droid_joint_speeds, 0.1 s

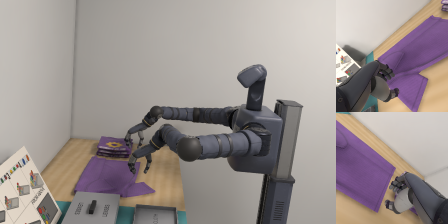R joints 69 55 -67 103 53 -71 46, 601 -269 901, 0 0 -100, 100 2 0, 32, tips 15 23 124, 21 71 125, 4 70 125, -12 71 122, -27 73 109. L joints 90 34 -95 112 51 -80 85, 542 80 901, 0 0 -100, -100 -2 0, 33, tips 15 -23 124, 21 -71 125, 4 -71 125, -13 -71 122, -27 -73 110. Torso joints 624. Base. Camera 464 1725 1536, -1 -98 -21, -100 -1 9

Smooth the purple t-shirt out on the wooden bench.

[-0.19, 0.06, -0.05, 0.08, -0.16, 0.15, 0.11, 0.66, 0.000, 0.000, 0.000, 0.000, 0.000, 0.000, 0.000, 0.000, 0.000, 0.000, 0.000, 0.000, 0.000, 0.000, 0.000, -0.18, -0.06, -0.09, 0.17, -0.26, -0.08, 0.27, 0.65, 0.000, 0.000, 0.000, 0.000, 0.000, 0.000, 0.000, 0.000, 0.000, 0.000, 0.000, 0.000, 0.000, 0.000, 0.000, 0.000, 0.000, 0.000, 0.00]
